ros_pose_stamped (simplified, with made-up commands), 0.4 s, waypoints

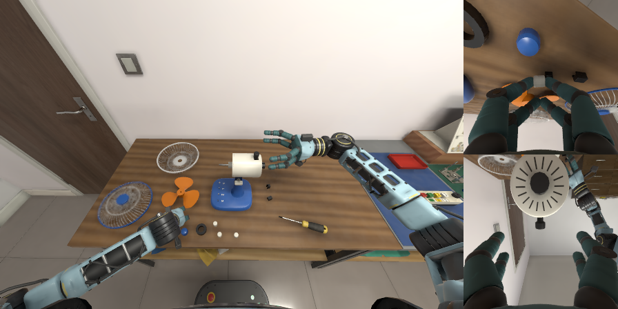R 497 -128 317, 1 100 -7, -100 1 0, 109, tips 19 -63 131, 19 62 131, -19 62 131, -19 -62 131. L 381 228 47, 49 21 -85, -39 92 0, 12, tips 19 12 131, 19 -16 131, -19 -7 130, -19 6 130. Base. Head 0 47. Camera 133 0 681, 68 0 -73, 0 -100 0
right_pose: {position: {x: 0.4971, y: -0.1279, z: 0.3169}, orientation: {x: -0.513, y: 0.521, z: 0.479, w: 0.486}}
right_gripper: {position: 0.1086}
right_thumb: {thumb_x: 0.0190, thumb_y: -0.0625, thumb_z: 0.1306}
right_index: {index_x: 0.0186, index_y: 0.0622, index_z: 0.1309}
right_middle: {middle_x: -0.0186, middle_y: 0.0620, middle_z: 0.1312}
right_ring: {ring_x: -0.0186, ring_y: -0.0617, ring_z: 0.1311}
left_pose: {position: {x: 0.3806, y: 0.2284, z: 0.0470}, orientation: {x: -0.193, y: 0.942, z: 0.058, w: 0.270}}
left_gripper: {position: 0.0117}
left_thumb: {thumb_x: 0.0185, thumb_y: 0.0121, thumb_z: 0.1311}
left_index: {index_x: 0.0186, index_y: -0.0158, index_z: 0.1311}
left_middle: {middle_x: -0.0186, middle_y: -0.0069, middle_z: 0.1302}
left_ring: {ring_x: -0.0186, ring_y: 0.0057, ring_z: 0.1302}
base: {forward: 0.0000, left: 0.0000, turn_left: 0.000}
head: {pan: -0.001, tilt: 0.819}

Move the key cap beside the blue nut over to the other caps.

right_pose: {position: {x: 0.4970, y: -0.1278, z: 0.3169}, orientation: {x: -0.513, y: 0.521, z: 0.479, w: 0.486}}
right_gripper: {position: 0.1084}
right_thumb: {thumb_x: 0.0190, thumb_y: -0.0633, thumb_z: 0.1312}
right_index: {index_x: 0.0186, index_y: 0.0627, index_z: 0.1310}
right_middle: {middle_x: -0.0186, middle_y: 0.0625, middle_z: 0.1308}
right_ring: {ring_x: -0.0186, ring_y: -0.0622, ring_z: 0.1317}
left_pose: {position: {x: 0.3744, y: 0.1472, z: 0.0607}, orientation: {x: 0.114, y: 0.973, z: -0.008, w: 0.199}}
left_gripper: {position: 0.0000}
left_thumb: {thumb_x: 0.0185, thumb_y: 0.0072, thumb_z: 0.1292}
left_index: {index_x: 0.0186, index_y: -0.0084, index_z: 0.1288}
left_middle: {middle_x: -0.0186, middle_y: -0.0022, middle_z: 0.1281}
left_ring: {ring_x: -0.0186, ring_y: 0.0003, ring_z: 0.1277}
base: {forward: 0.0000, left: -0.0001, turn_left: 0.000}
